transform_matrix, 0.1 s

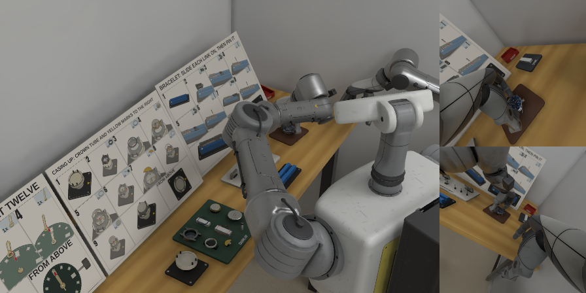R 509 -449 71, -4 13 -99, 94 33 1, 49, tips 11 6 134, 16 96 136, 7 47 80, -11 44 71. L 643 -298 20, 0 0 -100, -100 9 0, 20, tips 16 -26 122, 17 -75 124, 7 -48 69, -11 -45 62. Base. Camera -513 848 1120, 65 -49 -59, -60 -80 0
right matrix: -0.327 0.944 -0.041 0.509 0.935 0.329 0.133 -0.449 0.139 0.005 -0.990 0.071; gripper: 0.049; thumb: 0.011 0.006 0.134; index: 0.016 0.096 0.136; middle: 0.007 0.047 0.080; ring: -0.011 0.044 0.071
left matrix: -0.092 -0.996 0.000 0.643 -0.996 0.092 0.002 -0.298 -0.002 0.000 -1.000 0.020; gripper: 0.020; thumb: 0.016 -0.026 0.122; index: 0.017 -0.075 0.124; middle: 0.007 -0.048 0.069; ring: -0.011 -0.045 0.062
base: 0.000 0.000 0.000

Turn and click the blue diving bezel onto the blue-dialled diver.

right matrix: -0.327 0.944 -0.041 0.509 0.935 0.329 0.132 -0.449 0.138 0.005 -0.990 0.071
left matrix: -0.315 -0.949 -0.001 0.644 -0.949 0.315 0.003 -0.298 -0.003 0.002 -1.000 0.021; gripper: 0.005; thumb: 0.016 -0.028 0.121; index: 0.018 -0.072 0.123; middle: 0.007 -0.048 0.070; ring: -0.011 -0.046 0.062
